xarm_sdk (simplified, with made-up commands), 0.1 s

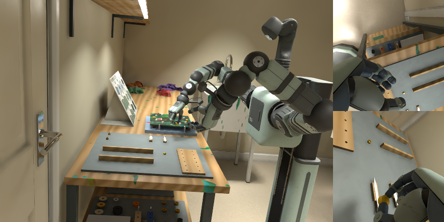R 464 -169 92, 0 0 -100, 73 68 0, 5, tips 14 26 90, 15 49 92, 5 38 53, -8 36 47. L 473 335 267, 56 -79 -24, 14 -19 97, 25, tips 12 -21 105, 18 -58 106, 4 -58 106, -10 -58 102. Base. Camera 622 1200 500, -8 -97 -24, -99 5 9
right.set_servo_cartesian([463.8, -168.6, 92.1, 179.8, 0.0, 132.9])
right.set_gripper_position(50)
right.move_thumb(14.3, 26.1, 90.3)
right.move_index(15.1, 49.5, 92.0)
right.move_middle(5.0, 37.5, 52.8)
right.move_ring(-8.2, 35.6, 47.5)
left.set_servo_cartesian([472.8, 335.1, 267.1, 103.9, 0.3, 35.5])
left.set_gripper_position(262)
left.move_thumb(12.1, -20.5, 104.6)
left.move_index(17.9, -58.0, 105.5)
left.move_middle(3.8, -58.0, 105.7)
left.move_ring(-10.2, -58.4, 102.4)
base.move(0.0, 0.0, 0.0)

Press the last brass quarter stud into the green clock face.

right.set_servo_cartesian([467.0, -222.0, 92.2, 180.1, 0.1, 132.9])
right.set_gripper_position(0)
right.move_thumb(15.2, 32.3, 87.6)
right.move_index(16.1, 42.6, 88.6)
right.move_ring(-8.2, 35.6, 47.4)
left.set_servo_cartesian([472.9, 334.6, 267.5, 103.9, 0.2, 35.5])
left.set_gripper_position(263)
left.move_thumb(12.2, -20.3, 104.6)
left.move_index(18.4, -57.6, 105.5)
left.move_middle(3.8, -58.0, 105.6)
